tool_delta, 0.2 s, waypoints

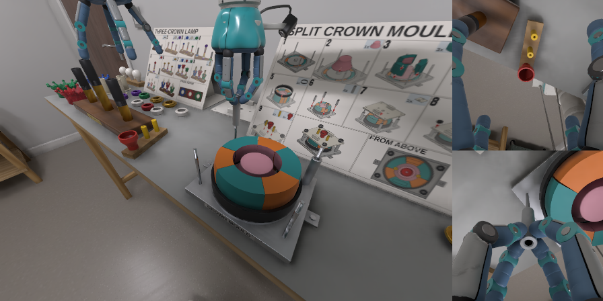R 21 100 296, 2 100 -1, -47 0 -88, 9, tips 0 -10 122, 11 0 122, 0 12 122, -11 0 122. L -222 33 395, 1 100 -1, 80 0 60, 126, tips 0 73 123, 73 0 123, 0 -72 124, -73 0 123. Base. Head 11 38. Camera 251, 0 62 78, 100 0 0

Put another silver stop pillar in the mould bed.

R500500519500500500491t500520486i471500478m502473482r527500479 L500500500t500500500i499500500m500499500r500500500 B500500500
